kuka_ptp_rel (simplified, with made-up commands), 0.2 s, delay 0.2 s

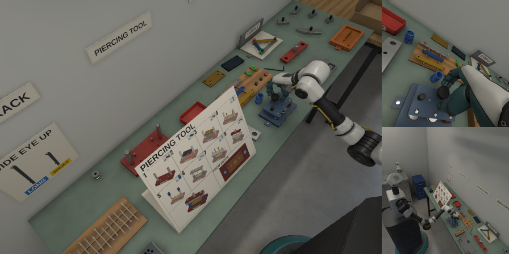R joints 31 25 97 13 -89 19, 556 -402 78, 0 1 -100, 94 -34 0, 36, tips 15 21 124, 24 72 125, 6 72 125, -9 39 62, -22 40 56. Torso joints 337. Base. Camera 397 401 917, 35 -46 -82, -82 -58 -2

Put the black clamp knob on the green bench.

PTP_REL {A1 5.48, A2 -5.01, A3 -10.45, A4 -14.55, A5 -5.69, A6 19.08}
GRIP(36.2)
